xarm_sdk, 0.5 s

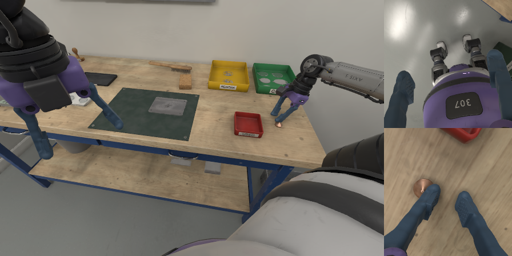R 320 -621 20, 13 23 -97, 87 -50 0, 23. L 376 -5 244, 0 0 -100, 0 -100 0, 100. Camera 106 -46 456, 58 -41 -71, -58 -82 0
right.set_servo_cartesian([320.1, -621.2, 20.4, -179.8, -14.9, 60.0])
right.set_gripper_position(197)
left.set_servo_cartesian([375.9, -5.3, 243.9, 179.9, 0.0, 0.0])
left.set_gripper_position(850)

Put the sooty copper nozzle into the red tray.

right.set_servo_cartesian([315.4, -616.8, 36.5, -180.0, -14.9, 60.0])
right.set_gripper_position(333)
left.set_servo_cartesian([376.6, -6.3, 243.9, 180.0, 0.0, 0.0])
